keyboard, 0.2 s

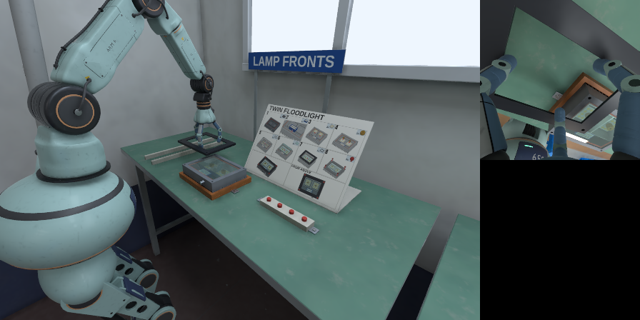R -159 349 988, 0 100 1, 71 1 -70, 106, tips 0 -69 146, 50 28 148, -49 28 148. Base. Camera 450, 0 41 91, 100 1 0

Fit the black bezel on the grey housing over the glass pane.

> d13 r5 s45 z36 index 0 1 0
